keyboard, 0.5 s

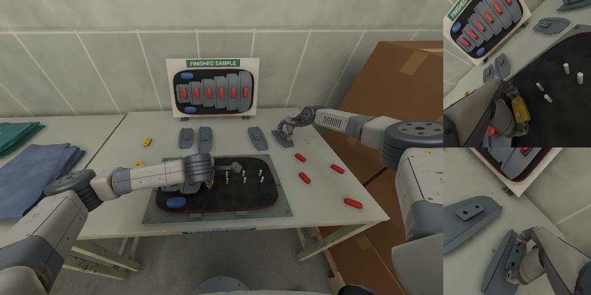R 342 517 633, 0 100 0, -23 0 97, 57, tips 15 9 125, 24 81 125, 7 81 125, -10 40 66, -21 39 59. L -48 499 344, 0 100 0, 5 0 -100, 59, tips 15 -9 124, 24 -83 125, 7 -83 125, -10 -43 56, -22 -42 51. Base. Head -4 44. Camera 538, 0 69 72, 100 0 0

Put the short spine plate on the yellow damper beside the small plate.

R> r8 x17 thumb 1 9 0 index -1 -7 0 middle -1 -6 -1 ring 0 0 -4 little 1 1 -4 L> a61 r44 w43 e1 z14 thumb 0 5 0 index 0 -6 0 middle 0 -6 0 ring 0 2 5 little -1 1 4
